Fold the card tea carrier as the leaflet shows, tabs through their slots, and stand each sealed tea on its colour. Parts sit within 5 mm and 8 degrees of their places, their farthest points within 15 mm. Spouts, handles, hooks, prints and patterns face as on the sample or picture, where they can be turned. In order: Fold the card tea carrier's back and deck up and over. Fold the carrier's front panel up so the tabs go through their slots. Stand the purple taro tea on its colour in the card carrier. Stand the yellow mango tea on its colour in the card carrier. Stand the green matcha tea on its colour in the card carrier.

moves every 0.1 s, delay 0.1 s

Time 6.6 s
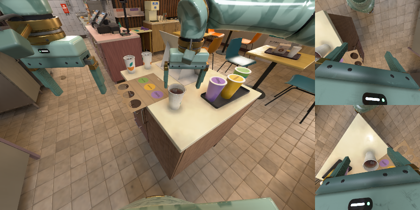C545 R524560337500600500400500500110e589508306 L449546311499600500400499492110e386510278

B520521489
B523523487
B525525486
B526526486
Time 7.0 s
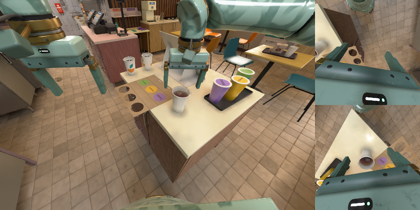C545 R524560337500600500400500500110e589508306 L449546311499600500400499492110e387510278

B526527486
B526527486
B526526486
B525525486
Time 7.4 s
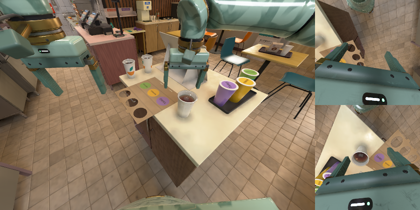C545 R524560337500600500400500500110e590508306 L449546311499600500400499492110e387510278

B523523487
B520521489
B517518491
B514514493
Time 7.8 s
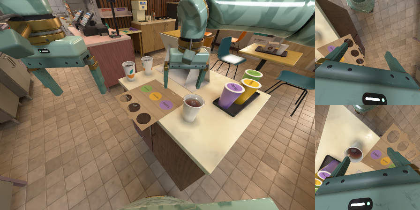C546 R524560337500600500400500500110e590508305 L450546311499600500400499492110e388510277

B510510495
B506506497
hold
hold
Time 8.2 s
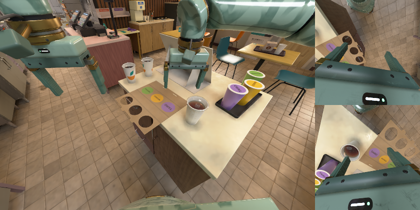C546 R524560337500600500400500500110e590508305 L450546311499600500400499492110e388510277

hold
R500503500e500502500 L500503500e500501499
R500511501e500508501 L500511501e500507499
R500520501e500516502 L500519501e499515500
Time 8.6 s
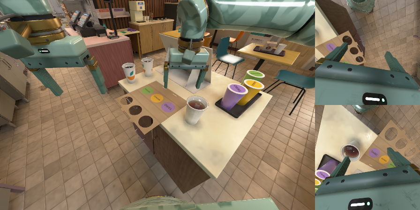C545 R524560337500600500400500501110e589508306 L449546311499600500400499492110e387510278

R500524500e501520503 L500524500e498520501
R500525499e501521504 L500525500e498521502
R500522499e502520504 L500522499e498520503
R500516499e501516502 L500516498e499516502
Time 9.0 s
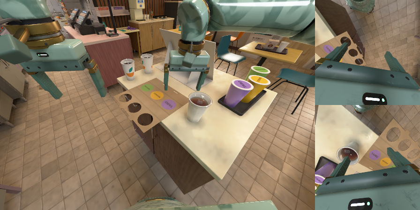C545 R524561334500600500400500500110e590507304 L450547309499600500400499492110e387508275

R500507498e501509500 L500508498e500510500
hold
hold
hold
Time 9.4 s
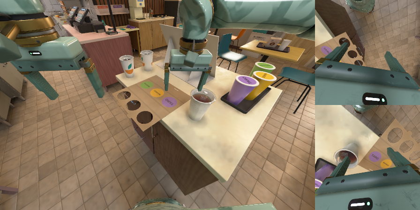C545 R525559332500600500400500500110e591506302 L450545306499600500400499492110e387507274

hold
R500501501500505500460 L501502501500495500460
R500501502500512500460 L503503503500488500460
R499500503500519500460 L504505505500480500460
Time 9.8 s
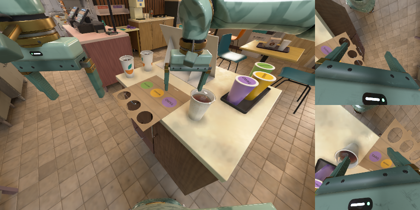C545 R524560332500600500400500503110e591506303 L450546306499600500401499489109e387507274

R499500503500526500479 L505507507500472500470
R498501504500533500500 L505509509500465500500
R498501505500537501500 L506511510500461500500
R498501505500539501500 L507511510500460500500
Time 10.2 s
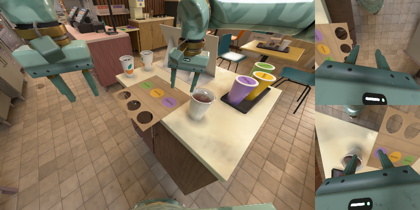C545 R524560334500600500409500540060e589507304 L452549310499600500413499451048e388509278

R498501505500539500500 L507511510500459500500
R498501506500540500500 L507511510500459500500
R498501506500540500500 L507511510501459500500
R498501505501540500500 L507511511501459500500
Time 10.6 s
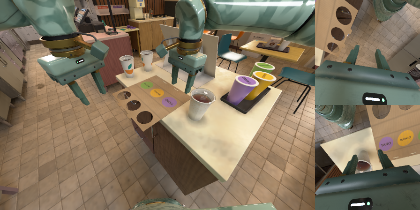C545 R523561337500600500447500585060e588508305 L455554314499600499457499410048e391513282

R498501505501539500500 L507511511500459500500
R498501505500539501500 L507511510500459500500
R498501505500540501500 L507511510500459500500
R498501505500540500500 L507511510500459500500
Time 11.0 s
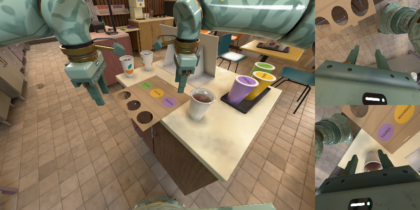C545 R522561339500600500504500600060e586510306 L458559319499600499517500401048e394518287

R497501505500539500500 L506511510501459500500
R498501505500540500500e497502502 L506510510501459500500e507516510
R498501505500540500500e497508504 L507510510500459500500
R498501506501539500500e496507504 L507511510500459500500
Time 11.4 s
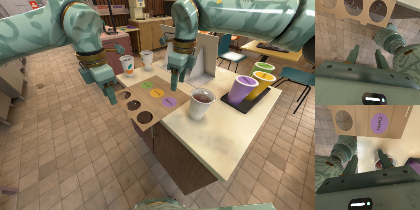C545 R521562342500600499560501580060e585512308 L461564324500600500571500430048e397524291

R498502506501539500500e496505503 L507512511500459500500
R498500505500540500500e495504503 L507511510501459500500
R498500505500540500500e496506503 L507510510500459501500
R498501505500539500500 L507510510500459501500
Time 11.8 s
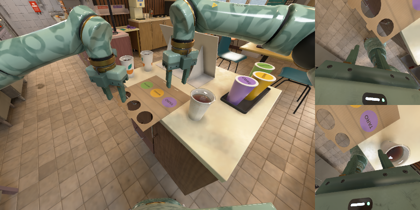C545 R520563344500600500595500532060e583514309 L464569329500600500599500484048e401530295

R498502505500539500500 L507511510500459500500
R498501505501540501500 L507511510501459500500
R498500505501540500500 L506511511501459500500
R498501505500540500500 L507511510500459500500
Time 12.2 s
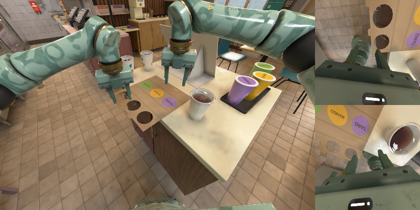C545 R519563347500600500596500474060e581517311 L467573333500600499589500545048e405536298

R497501506500540500500 L506511510500459500500e510510505
R498501505500539500500 L507511511500459500500e509507504
R498501505500538500500 L507511510500459500500e510506504
R498500504500535501500 L507511510500459501500e509506503
